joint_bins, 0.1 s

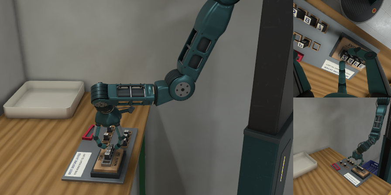R joints -44 17 77 -41 -105 -82, 396 203 77, -2 -4 -100, -47 88 -2, 96, tips 0 -115 131, 24 14 153, -23 13 152. Torso joints 824. Base. Camera -364 1090 780, 51 -76 -41, -83 -56 -1

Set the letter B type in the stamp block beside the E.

128 128 129 128 127 127 168 128 128 128 128 128 128 128 128 128 128 128 128 128
